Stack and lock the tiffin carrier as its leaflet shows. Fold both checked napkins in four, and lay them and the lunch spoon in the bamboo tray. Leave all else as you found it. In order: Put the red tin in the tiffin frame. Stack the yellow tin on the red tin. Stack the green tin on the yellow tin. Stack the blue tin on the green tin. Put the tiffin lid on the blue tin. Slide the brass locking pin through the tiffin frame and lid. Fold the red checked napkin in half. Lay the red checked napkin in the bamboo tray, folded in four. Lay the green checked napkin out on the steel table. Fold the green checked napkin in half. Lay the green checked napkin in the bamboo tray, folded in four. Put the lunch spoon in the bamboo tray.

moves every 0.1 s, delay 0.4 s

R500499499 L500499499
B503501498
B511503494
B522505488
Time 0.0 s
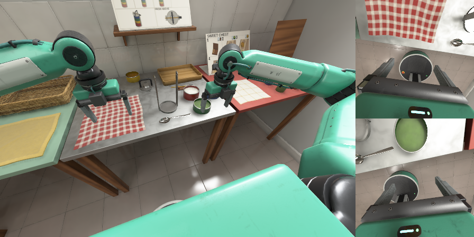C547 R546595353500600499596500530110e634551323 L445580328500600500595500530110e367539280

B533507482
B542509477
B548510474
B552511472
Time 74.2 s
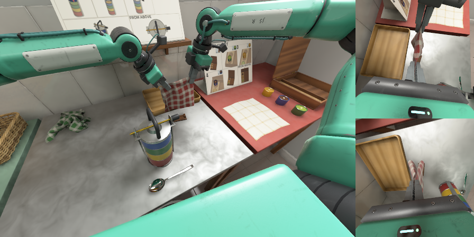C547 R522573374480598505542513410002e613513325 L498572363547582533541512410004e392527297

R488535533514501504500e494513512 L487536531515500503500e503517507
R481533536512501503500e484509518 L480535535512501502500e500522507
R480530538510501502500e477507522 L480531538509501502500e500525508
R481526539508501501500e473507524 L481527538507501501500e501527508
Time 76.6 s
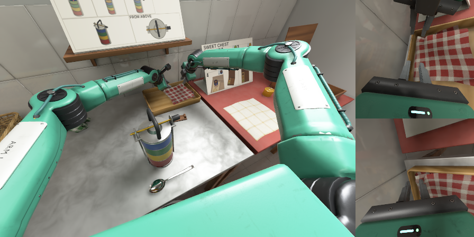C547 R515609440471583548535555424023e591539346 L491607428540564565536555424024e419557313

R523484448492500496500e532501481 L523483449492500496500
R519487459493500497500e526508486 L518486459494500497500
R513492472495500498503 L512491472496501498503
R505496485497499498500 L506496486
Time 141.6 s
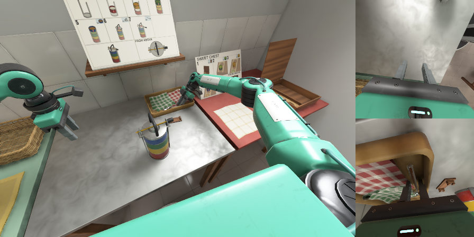C547 R507643414447582477541500409020e583571350 L407594319500600500541500409041e351530245

R507467489
R513468481500500500505
R520470471e537479488 Le501500502
R525473462500500500505e544480483
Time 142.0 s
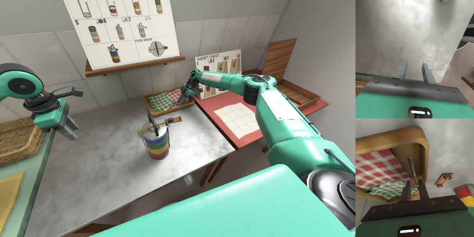C547 R507638414447582476541500409020e585568350 L406594319500600500541500409041e351530245

R528474457e546485479
R528475457499500500505e543486476
R528476457
R527476459
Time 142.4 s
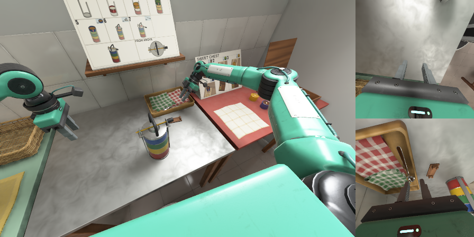C547 R512622406447582477541500409028e598558346 L407594319501600500541500409041e351530244

R521480468
R514487479
R507494489
hold
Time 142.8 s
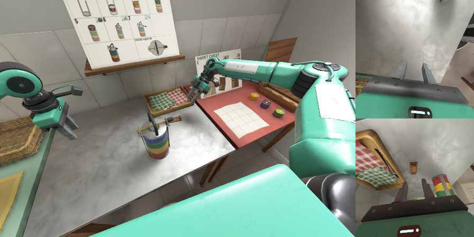C547 R524610388447582477540500408038e619551335 L406593320501600500541499409041e351529245

hold
hold
hold
hold
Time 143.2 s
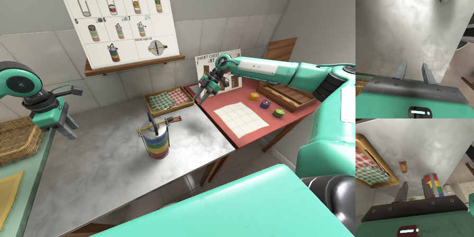C547 R530605378447582477540500408038e628550328 L406593320500600500541500409041e351529245

hold
R499498499
hold
R500499498
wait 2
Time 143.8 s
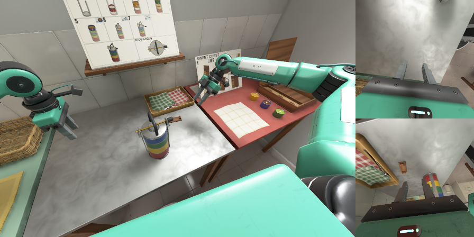C547 R530605378447582476541499409038e628550328 L406593320500600500541500409041e351529245

hold
hold
hold
hold
